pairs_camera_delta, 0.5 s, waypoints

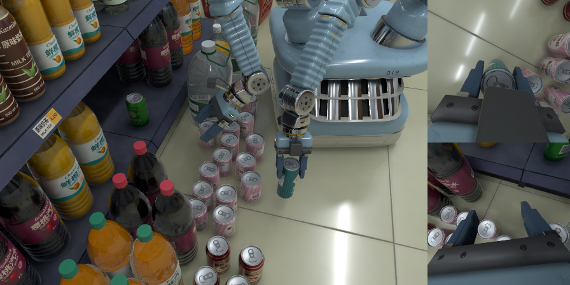R -34 -45 1070, -69 62 38, -24 -69 68, 78. L 222 88 1006, 2 90 43, -100 1 2, 53. Camera 950, -3 -70 -71

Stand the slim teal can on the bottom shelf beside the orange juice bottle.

R: position x=+90 y=+37 z=-47 rotation rx=-3.9 ry=-18.7 rz=-10.5 | L: position x=+36 y=-42 z=-101 rotation rx=-0.7 ry=-7.0 rz=-7.5 grip=-5
